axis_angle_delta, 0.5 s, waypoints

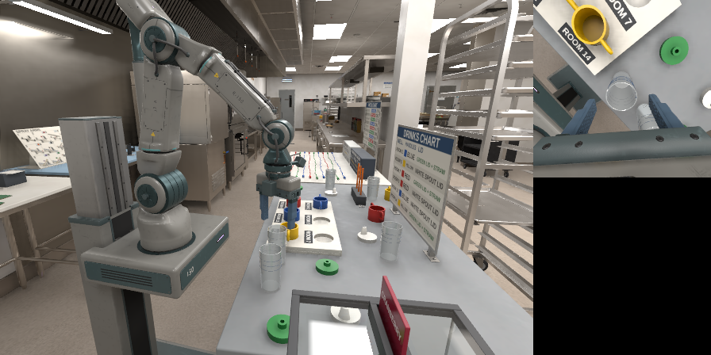R 395 14 128, 0 0 -100, 90 -45 0, 79. Base. Camera 537 -639 422, -25 93 -26, 97 25 0

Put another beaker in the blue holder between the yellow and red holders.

position: -0.1 0.1 -4.6; rotation: -0.45 0.85 0.29 0.1; gripper: 7.1
